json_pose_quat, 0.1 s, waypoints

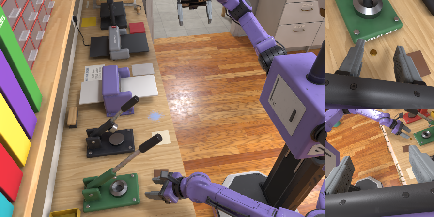R 437 -244 501, 10 87 -49, 98 -16 -8, 94. L 662 158 64, 67 -43 -61, -54 -84 0, 51. Camera 690 621 933, -10 -70 -70, -99 16 -1
{"right": {"position": [0.437, -0.244, 0.501], "rotation": [0.353, -0.669, -0.544, -0.363], "gripper": 0.094}, "left": {"position": [0.662, 0.158, 0.064], "rotation": [0.124, 0.861, -0.252, 0.423], "gripper": 0.051}}

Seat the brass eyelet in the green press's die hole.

{"left": {"position": [0.663, 0.157, 0.062], "rotation": [0.125, 0.861, -0.255, 0.421], "gripper": 0.042}}
